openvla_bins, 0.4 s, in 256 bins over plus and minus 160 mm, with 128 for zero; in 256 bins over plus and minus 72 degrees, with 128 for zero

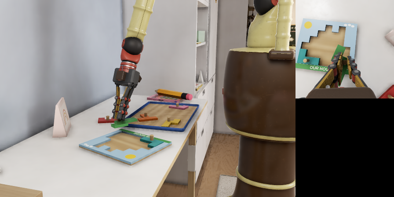R -112 62 1158, -19 97 -12, -87 -11 49, 13. Camera 400, -1 -98 -22

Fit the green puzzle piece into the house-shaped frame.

108 143 110 128 105 123 13
